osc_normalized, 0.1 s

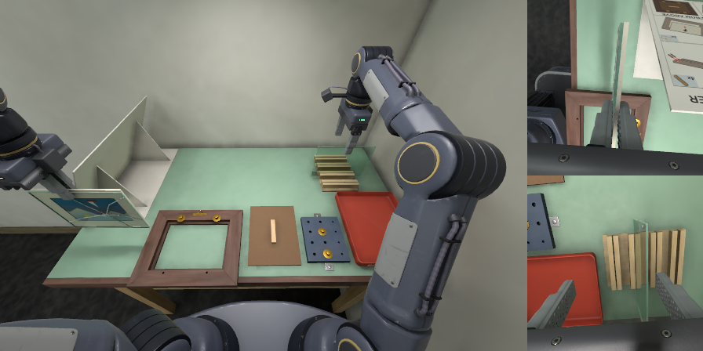R 564 -254 1082, 0 0 -100, 100 1 0, 90. L 329 438 1111, 0 0 -100, 100 0 0, 6. Base. Head 0 46. Camera 53 1 1451, 69 0 -72, 0 -100 0

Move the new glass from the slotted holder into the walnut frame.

[0.086, -0.088, -0.048, 0.000, 0.000, 0.000, 0.10, -0.001, 0.000, -0.004, 0.000, 0.000, 0.000, 1.00, 0.000, 0.000, 0.000, 0.000, 0.000]
